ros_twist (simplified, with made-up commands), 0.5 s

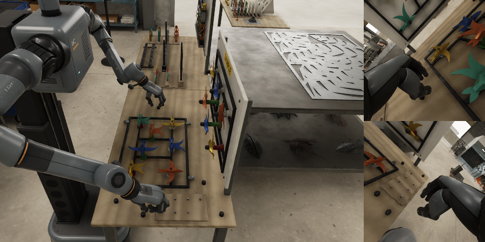R 421 -442 131, 2 0 -100, 99 17 2, 26, tips 16 25 124, 25 68 125, 6 68 124, -13 40 66. L 382 247 75, 5 3 -100, -99 14 -5, 26, tips 16 -26 123, 25 -68 125, 6 -68 124, -13 -40 66. Base. Camera 485 -966 913, 3 79 -62, 100 -1 4

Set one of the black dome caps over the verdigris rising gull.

right_twist: {linear: {x: 0.000, y: 0.000, z: 0.000}, angular: {x: 0.00, y: 0.00, z: 0.00}}
right_gripper: {position: 0.027}
right_thumb: {thumb_x: 0.000, thumb_y: 0.000, thumb_z: 0.000}
right_index: {index_x: 0.000, index_y: 0.000, index_z: 0.000}
right_middle: {middle_x: 0.000, middle_y: 0.000, middle_z: 0.000}
right_ring: {ring_x: 0.000, ring_y: 0.000, ring_z: 0.000}
left_twist: {linear: {x: 0.013, y: 0.122, z: -0.058}, angular: {x: -0.05, y: 0.00, z: -0.05}}
left_gripper: {position: 0.026}
left_thumb: {thumb_x: 0.000, thumb_y: 0.000, thumb_z: 0.000}
left_index: {index_x: 0.000, index_y: 0.000, index_z: 0.000}
left_middle: {middle_x: 0.000, middle_y: 0.000, middle_z: 0.000}
left_ring: {ring_x: 0.000, ring_y: 0.000, ring_z: 0.000}
cmd_vel: {linear: {x: 0.000, y: 0.000}, angular: {z: 0.000}}
